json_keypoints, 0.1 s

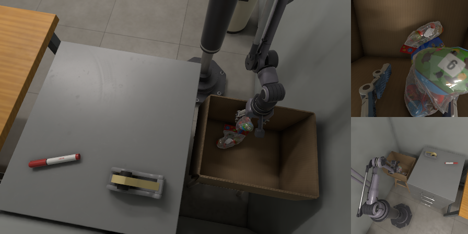R 212 450 608, -6 6 -100, 70 -70 -8, 71. Camera 598 475 1357, -21 -25 -95, -82 58 3
{"arm": {"points": [219.0, 442.4, 727.6, 180.0, 482.0, 611.8, 244.4, 417.5, 604.2]}}

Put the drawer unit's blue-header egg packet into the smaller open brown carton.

{"arm": {"points": [222.5, 432.0, 727.9, 185.6, 469.7, 610.8, 250.2, 405.2, 605.4]}}
